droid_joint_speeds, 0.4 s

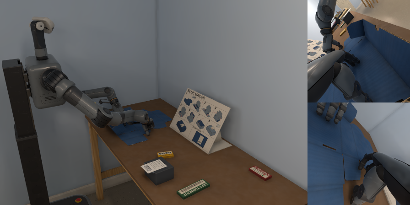R joints 37 36 -60 76 52 -26 -17, 641 -105 804, 26 -2 -97, 54 83 13, 28, tips 17 16 107, 27 77 109, 6 44 75, -13 40 67. L joints 10 21 -20 96 54 -72 -65, 511 123 816, 14 -2 -99, -11 99 -3, 96, tips 17 13 121, 29 -102 125, 6 -106 125, -18 -107 121. Torso joints 743. Base. Camera -110 -1750 1759, 40 83 -38, 90 -44 -2

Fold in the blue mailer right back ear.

[0.00, -0.05, 0.01, -0.01, -0.07, -0.02, 0.05, 0.70, 0.000, 0.000, 0.000, 0.000, 0.000, 0.000, 0.000, 0.000, 0.000, 0.000, 0.000, 0.000, 0.00, 0.00, 0.00, 0.00, 0.00, 0.00, 0.00, 0.11, 0.000, 0.000, 0.000, 0.000, 0.000, 0.000, 0.000, -0.003, -0.002, 0.000, 0.000, 0.000, 0.000, 0.000, 0.000, 0.000]
